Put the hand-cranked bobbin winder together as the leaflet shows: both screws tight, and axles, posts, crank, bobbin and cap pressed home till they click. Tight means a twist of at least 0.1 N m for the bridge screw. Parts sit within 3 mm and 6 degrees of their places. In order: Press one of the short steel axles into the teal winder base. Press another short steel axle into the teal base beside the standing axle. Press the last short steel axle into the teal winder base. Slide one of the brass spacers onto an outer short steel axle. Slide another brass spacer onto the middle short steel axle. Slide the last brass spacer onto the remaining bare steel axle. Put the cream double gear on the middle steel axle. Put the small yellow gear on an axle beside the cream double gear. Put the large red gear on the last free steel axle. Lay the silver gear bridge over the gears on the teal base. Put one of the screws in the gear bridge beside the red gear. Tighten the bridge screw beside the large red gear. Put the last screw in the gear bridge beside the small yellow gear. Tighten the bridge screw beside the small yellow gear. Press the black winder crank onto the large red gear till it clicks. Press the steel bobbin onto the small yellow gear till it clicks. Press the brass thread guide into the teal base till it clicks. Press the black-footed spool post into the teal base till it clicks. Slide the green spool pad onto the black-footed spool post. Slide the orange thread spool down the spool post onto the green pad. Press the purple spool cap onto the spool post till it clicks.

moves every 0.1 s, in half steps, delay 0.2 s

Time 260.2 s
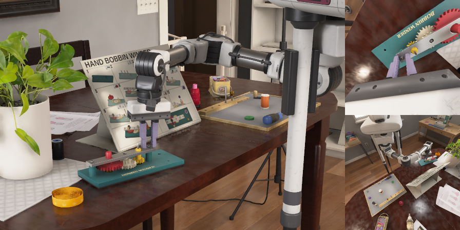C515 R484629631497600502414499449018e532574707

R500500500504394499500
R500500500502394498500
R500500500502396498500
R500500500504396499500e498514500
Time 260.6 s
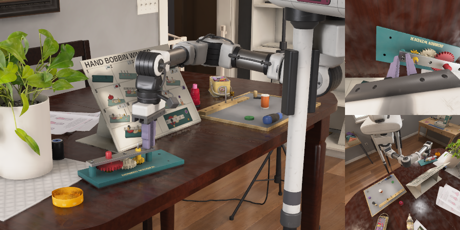C515 R484629631497600502476501403018e531576707

R500500500504394499500
R500500500505394497500
R500500500502402498500
R500500500502438498500
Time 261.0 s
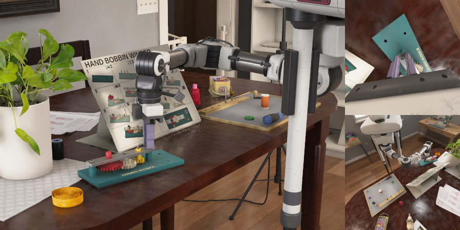C515 R484629631497600502551503414018e531578707

hold
hold
R500500500500500500482
hold
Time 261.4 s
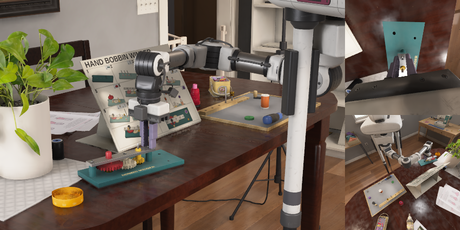C515 R484629631498600502579503439018e531578707

hold
hold
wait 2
R500500500500508500500
R500500500498544502500
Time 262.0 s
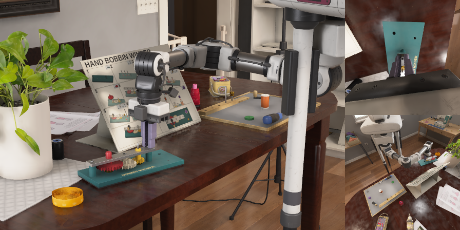C515 R484629631498600502579503439010e531578707

R500500500498584502500
R500500500498602502500
R500500500498604502500
R500500500495604503500e502500502
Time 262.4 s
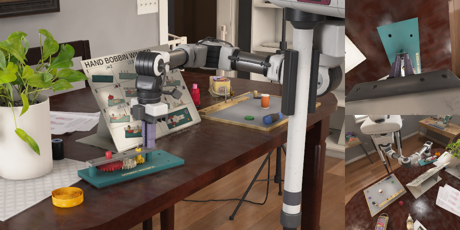C515 R484629631498600502547503412010e531577707

R500500500495604503500
R500500500496606501500
R500500500496606501500
R500500500498606502500
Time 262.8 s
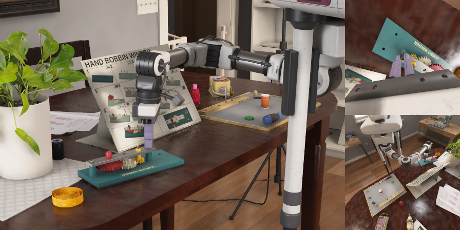C515 R484629631497600502472501404010e531576707

R500500502498604502500
R500500502498604502500
R500500502497606504500
R500500500497606504500
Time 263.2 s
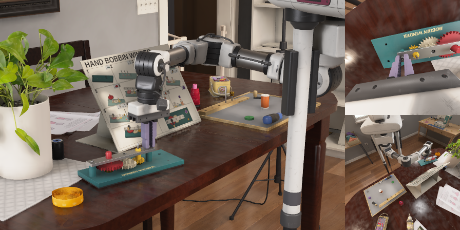C515 R484629631498600502412499452010e532574707

R500500500496604501500e502498502
R500500502496604501500
R500500502498606502500
R500500502498606502500
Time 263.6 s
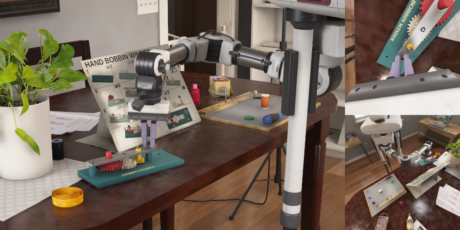C515 R484629631497600501404497528010e532572707

R500500500498606502500
R500500500498606502500
R500500500498604502500
R500500500498604502500
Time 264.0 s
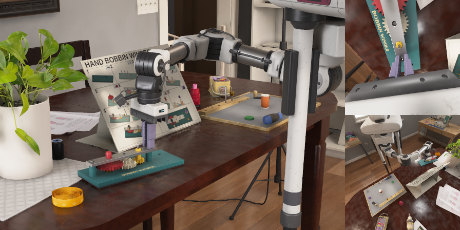C515 R484629631497600502453497588010e532569706

R500498500498606502500
R500498500498606502500
R500500500498604502500
R500498500495604503500e504488501
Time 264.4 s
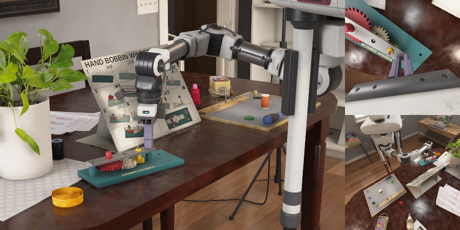C515 R484629631498600502529498596010e533565706

R500498500495606503500
R500500500498606502500
R500498500498604502500
R500498500498604502500
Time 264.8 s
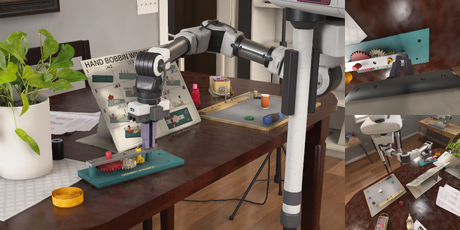C515 R484629631497600502588501547010e534561705

R500498500496598501500
R500498500498562502500
hold
R500498500500504500500
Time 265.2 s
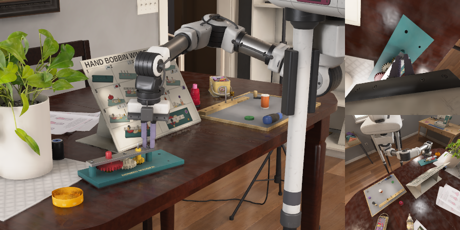C515 R484629631498600502597503477010e535557704

hold
hold
R500498500500500500510
R500498500500500500508
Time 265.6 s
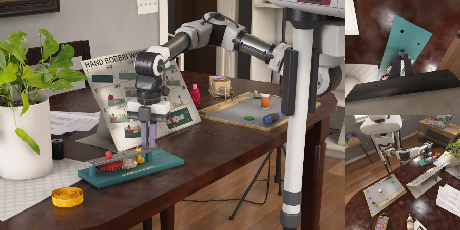C515 R484629631498600502596503473010e535557704

hold
hold
hold
R500502500
R500502500500492500500
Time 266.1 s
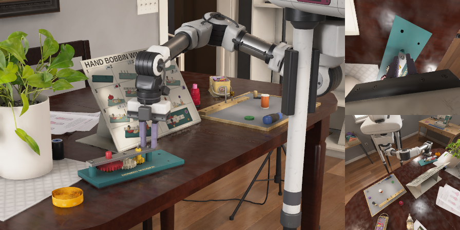C515 R484629631498600502596503473018e535557704

R500502500502456498500
R500500500502418498500
R500500500502398498500
R500500502502394498500
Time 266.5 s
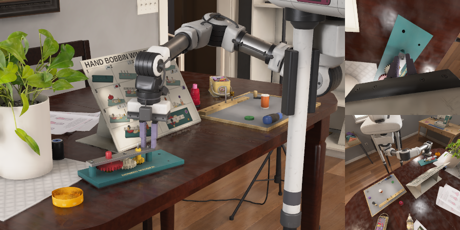C515 R484629631498600502600502495018e534559704

R500500500504394499500
R500500500504396499500
R500500500502396498500e495526505
R500500500502396498500
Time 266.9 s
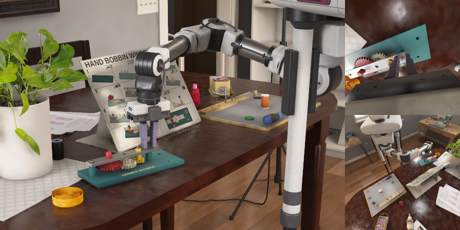C515 R484629631497600502574500567018e533563705

R500500500502394498500
R500500500504394499500
R500500500504394499500
R500500500502396498500
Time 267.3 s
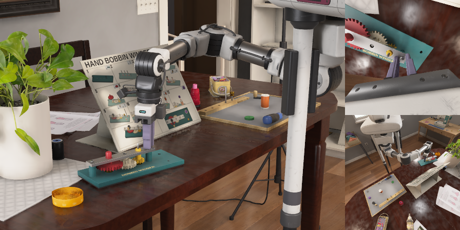C515 R484629631498600502505498600018e533567706

R500500500502396498500
R500500500502394498500
R500500498502394498500
R500502500504396499500
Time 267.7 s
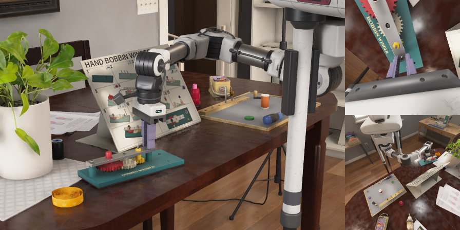C515 R484629631497600502433497575018e532570707

R500502500504396499500
R500500500502394498500
R500498500502394498500
R500500500504396499500
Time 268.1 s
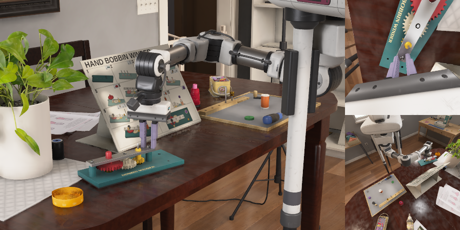C515 R484629631497600502400497505018e532573707

R500500500504396499500e496514497
R500500500503394496500
R500500500503394496500
R500500500502394498500
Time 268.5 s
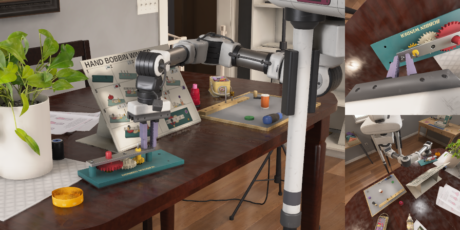C515 R484629631497600502426499433018e532575707

R500500500504396499500
R500500500504396499500
R500500500502394498500
R500500500502394498500
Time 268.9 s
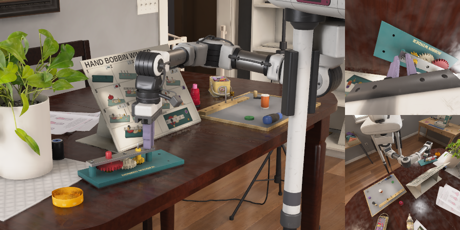C515 R484629631498600502495502400018e531577707

R500500500504396499500
R500500500504402499500
R500500500502438498500
hold
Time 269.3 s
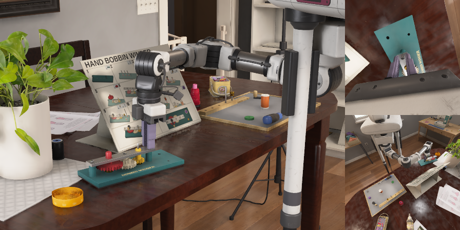C515 R484629631497600502566503425018e531578707

hold
R500500500500500500482
hold
hold
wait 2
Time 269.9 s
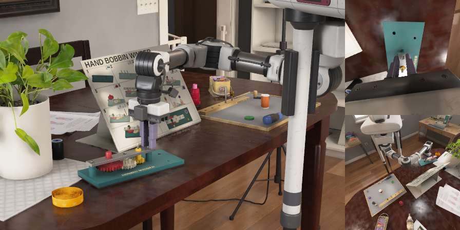C515 R484629631498600502579503439018e531578707

hold
hold
hold
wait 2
R500502500500508500500
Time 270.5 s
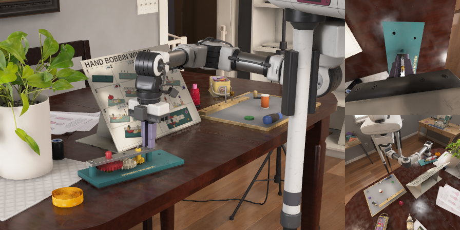C515 R484629631498600502579503439009e531578707

R500502500498544502500e500508502
R500502500498582502500
R500502500498602502500
R500502500498604502500
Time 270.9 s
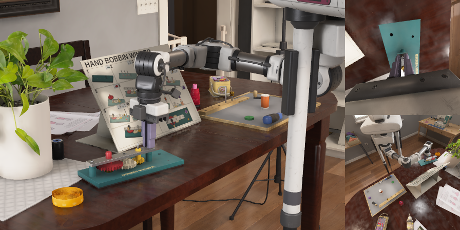C515 R484629631498600502556503417009e531578707

R500502500496604501500
R500502500496606501500
R500502500498606502500
R500500500498604502500
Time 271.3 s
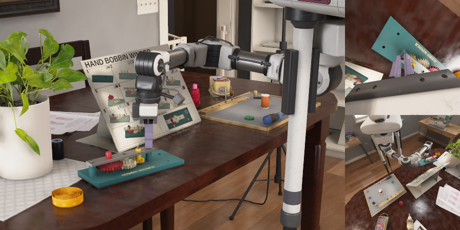C515 R484629631498600502481501402009e531577707

R500500502498604502500
R500502502497606504500
R500500500497606504500
R500500500498606502500
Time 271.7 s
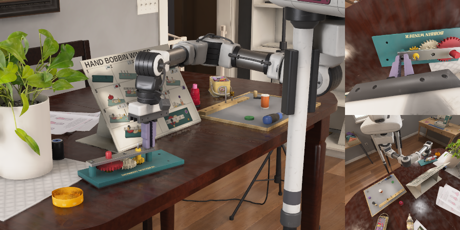C515 R484629631497600502417499444009e531574707

R500500502496604501500e502500502
R500500502496604501500
R500500500498606502500
R500500500498606502500
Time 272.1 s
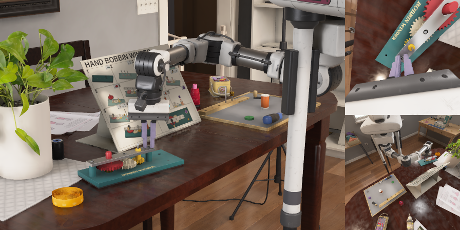C515 R484629631498600501402497519009e532573707

R500500500498604502500
R500500502498604502500
R500500502498606502500
R500500500498606502500
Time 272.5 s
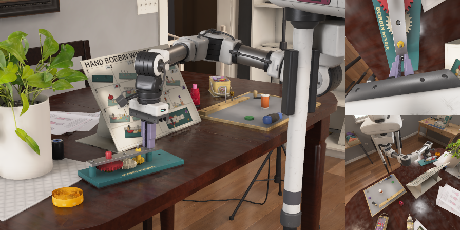C515 R484629631498600502444497583009e532570707

R500500500498606502500
R500500500498604502500
R500500500498604502500
R500500500498606502500
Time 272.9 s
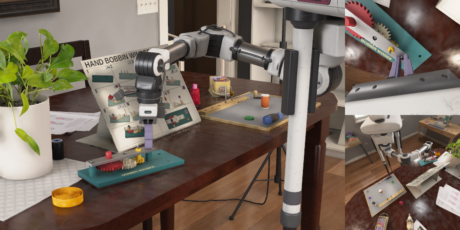C515 R484629631498600502519498598009e533566706

R500500500498606502500
R500500500498606502500e504486499
R500500500497604504500
R500500500497604504500
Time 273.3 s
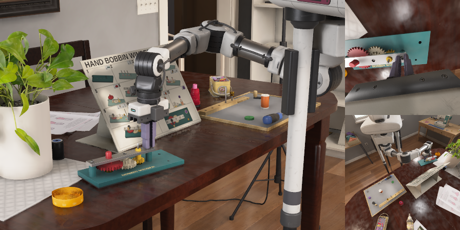C515 R484629631498600502583500556009e533563705

R500500500496606501500
R500500500496598501500
R500500500498562502500
hold
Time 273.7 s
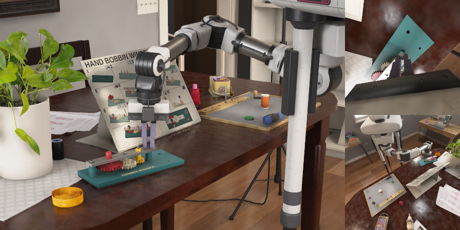C515 R484629631498600502598503483009e534558704

hold
R500500500500500500500
R500500500500500500510
R500500500500500500509
hold
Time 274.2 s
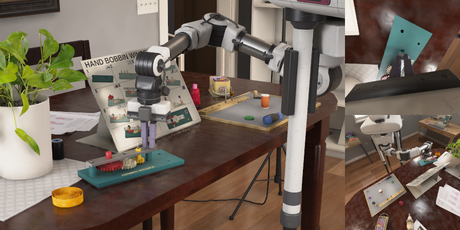C515 R484629631498600502596503473009e535558704

hold
hold
hold
R500502500500492500500
R500502500502456498500
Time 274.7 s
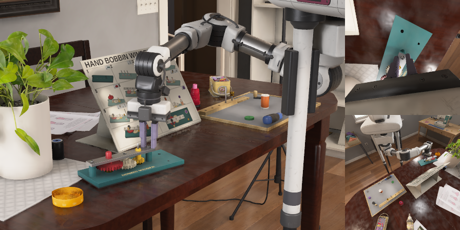C515 R484629631498600502596503473018e535558704

R500500500502418498500
R500500500502398498500
R500500502502396498500e495526507
R500500500504396499500
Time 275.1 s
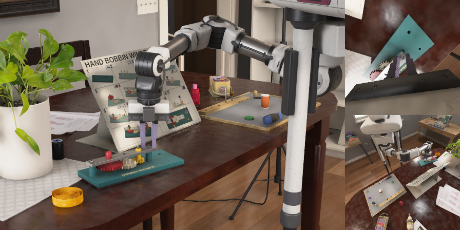C515 R484630631498600502597502524018e534561705

R500500500504394499500
R500500500502394498500
R500500500502396498500
R500500500502396498500
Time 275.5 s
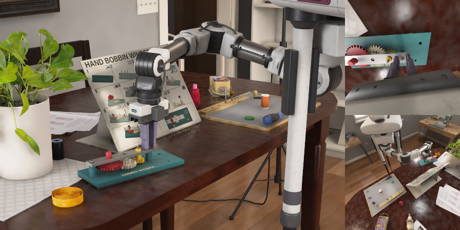C515 R484629631498600502552499585018e533565706

R500500500504394499500
R500500500504394499500
R500500498502394498500
R500500500502396498500
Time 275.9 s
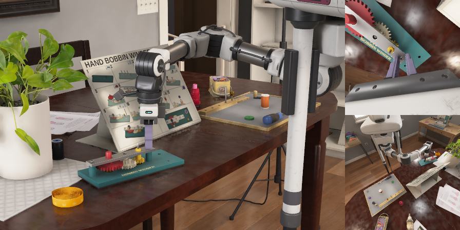C515 R484629631497600503476497597018e532568706

R500500502502396498500
R500500500502394498500e498518502
R500500500502394498500
R500502500504396499500
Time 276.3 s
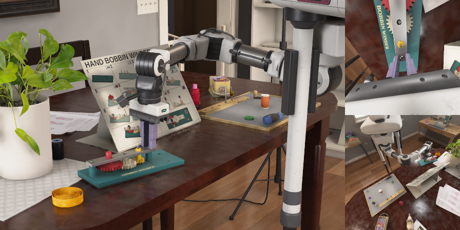C515 R484629631497600502415497552018e532571707

R500500500504396499500
R500500498502394498500
R500500500502394498500
R500500500504394499500
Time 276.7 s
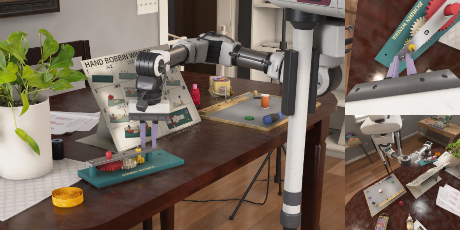C515 R484629631497600502403498476018e532574707

R500500500504396499500
R500500500505396497500
R500500500503394496500
R500500500502394498500e498514500
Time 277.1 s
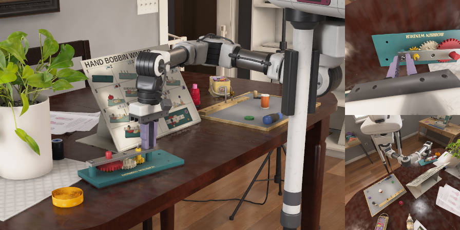C515 R484629631497600502448500415018e531575707

R500500500502396498500
R500500500504396499500
R500500500504394499500
R500500500502394498500
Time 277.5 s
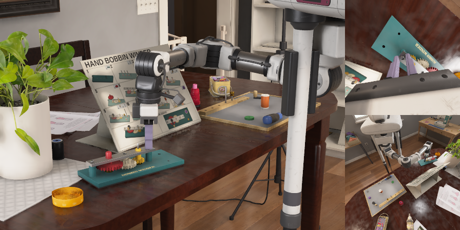C515 R484629631497600502524502403018e531577707

R500500500502402498500
R500502500502440498500
R500500500502478500500
R500500500500496500500
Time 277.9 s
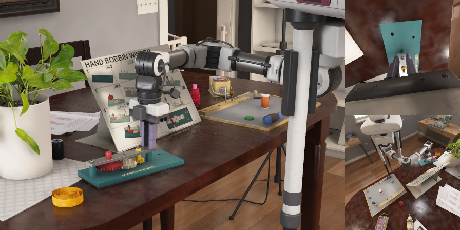C515 R484630631498600502578503437018e531578707

R500500500500500500482
hold
hold
hold
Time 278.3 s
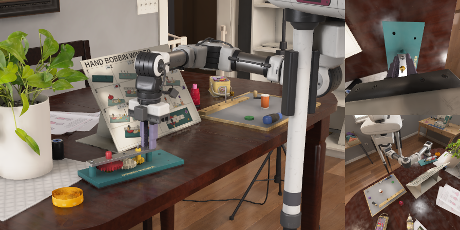C515 R484630631498600502579503439017e531578707

hold
hold
R500500500500508500500
R500500500498544500500
R500500500498582502500
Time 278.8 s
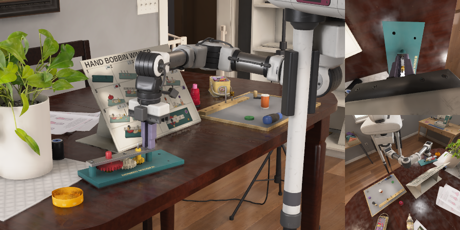C515 R484630631498600502579503438010e531578707

R500500500498602502500e500498500
R500500500496600501500
R500500500498576502500
R500500500498550502500
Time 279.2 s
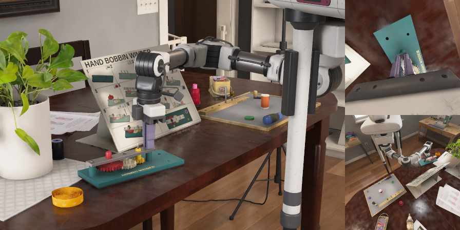C515 R484630631498600502530503405010e531578707

R500500500498538502500
R500500500498534500500
R500500500500534500500
R500500500500540502500
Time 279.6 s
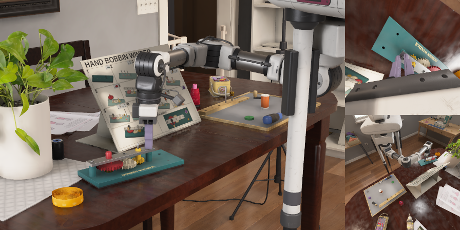C515 R484630631497600502492501400010e531577707

R500500502498564502500
R500500502498588502500
R500500500498602502500e500498500
R500500500498606502500
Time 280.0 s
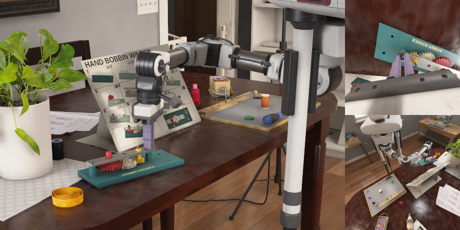C515 R484630631497600502453500412010e531575707

R500500500496606501500
R500500500495600503500
R500500502498576502500
R500500502500550502500
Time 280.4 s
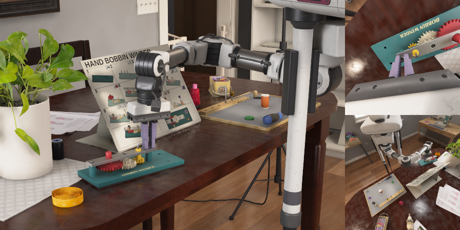C515 R484630631498600502404498470010e532574707

R500498500500536500500
R500500500500534500500
R500500500500534502500
R500500502500540502500
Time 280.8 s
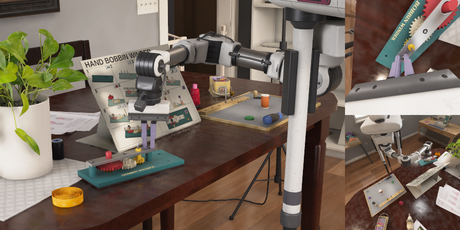C515 R484630631498600502400497508010e532573707

R500500502498564502500
R500500500498584502500
R500500500498574502500
R500500500500488500500
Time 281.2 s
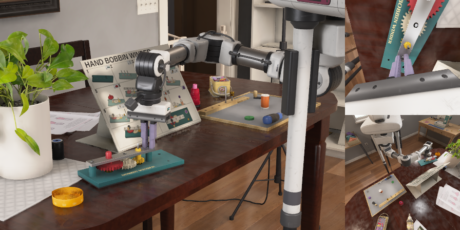C515 R484630631497600502412497547010e532571707

hold
hold
hold
hold
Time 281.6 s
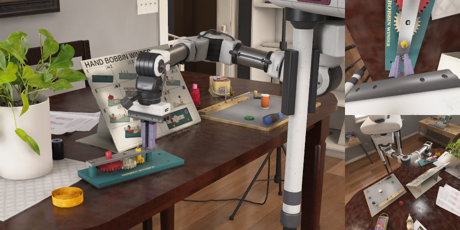C515 R484630631497600502413497549010e532571707

R500500500500500500510
R500500500500500500508
hold
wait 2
R500496500
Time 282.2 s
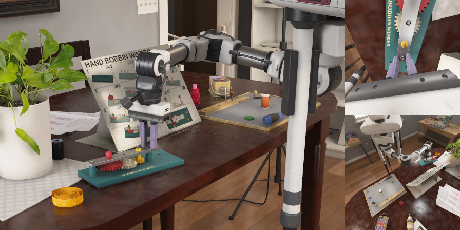C515 R484630631497600502413497549019e532571707

R500492498500500500482
R500492498
hold
hold
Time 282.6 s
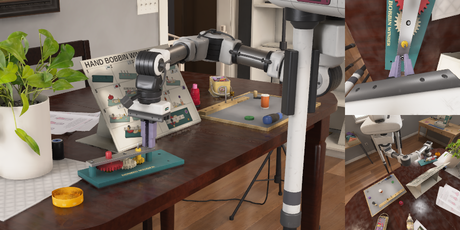C515 R484628630497600502413497549000e532571707

hold
R500506500
R500512500
R500518502
R500524502
